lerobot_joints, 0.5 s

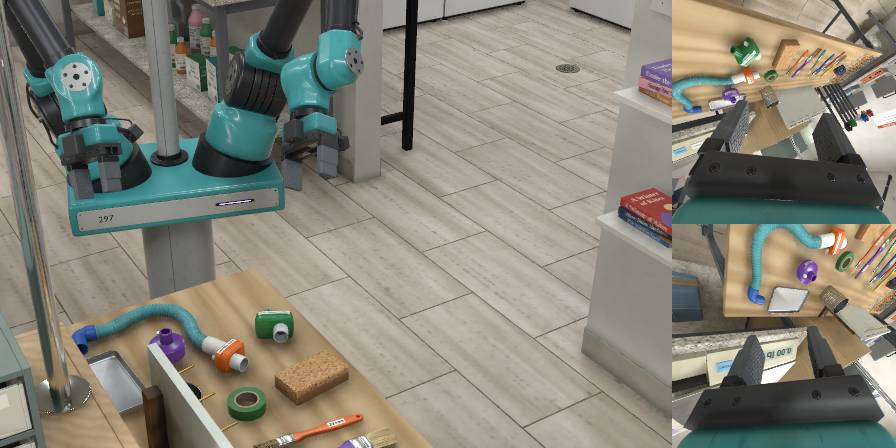R joints -14 14 136 -88 21 -48, 544 -168 257, 54 5 -84, 55 74 39, 54. L joints -1 17 115 116 -6 -6, 587 195 253, 71 -17 -68, 65 54 54, 80. Camera 2084 -153 1032, -84 22 -50, 26 97 0
{"right_j1.pos": -13.8, "right_j2.pos": 13.6, "right_j3.pos": 135.8, "right_j4.pos": -88.1, "right_j5.pos": 21.4, "right_j6.pos": -48.2, "right_grip.pos": 57, "left_j1.pos": -1.4, "left_j2.pos": 17.0, "left_j3.pos": 115.3, "left_j4.pos": 116.2, "left_j5.pos": -5.6, "left_j6.pos": -6.4, "left_grip.pos": 85}

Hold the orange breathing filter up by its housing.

{"right_j1.pos": -16.1, "right_j2.pos": 19.1, "right_j3.pos": 132.6, "right_j4.pos": -96.4, "right_j5.pos": 23.0, "right_j6.pos": -21.5, "right_grip.pos": 57, "left_j1.pos": -3.4, "left_j2.pos": 28.0, "left_j3.pos": 105.0, "left_j4.pos": 91.5, "left_j5.pos": 12.0, "left_j6.pos": 9.2, "left_grip.pos": 85}
